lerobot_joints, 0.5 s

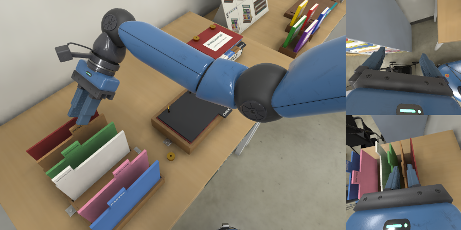R joints 8 34 63 45 -90 100, 670 -140 188, 19 69 -70, 96 -26 0, 23. L joints 17 -20 143 0 -83 128, 405 316 241, 62 19 -76, -40 -76 -51, 94. Torso joints 807. Base. Camera 342 40 611, 25 -54 -81, -90 -44 2
{"right_j1.pos": 8.1, "right_j2.pos": 33.9, "right_j3.pos": 63.2, "right_j4.pos": 45.4, "right_j5.pos": -89.8, "right_j6.pos": 100.0, "right_grip.pos": 25, "left_j1.pos": 17.0, "left_j2.pos": -20.1, "left_j3.pos": 143.4, "left_j4.pos": -0.3, "left_j5.pos": -83.1, "left_j6.pos": 127.6, "left_grip.pos": 100, "t1.pos": 807.4, "forward.pos": 0.0, "left.pos": 0.0, "turn_left.pos": 0.0}

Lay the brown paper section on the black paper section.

{"right_j1.pos": 6.4, "right_j2.pos": 34.2, "right_j3.pos": 59.7, "right_j4.pos": 45.2, "right_j5.pos": -86.3, "right_j6.pos": 98.9, "right_grip.pos": 25, "left_j1.pos": 17.0, "left_j2.pos": -20.1, "left_j3.pos": 143.4, "left_j4.pos": -0.3, "left_j5.pos": -83.1, "left_j6.pos": 127.6, "left_grip.pos": 100, "t1.pos": 807.4, "forward.pos": 0.0, "left.pos": 0.0, "turn_left.pos": 0.0}
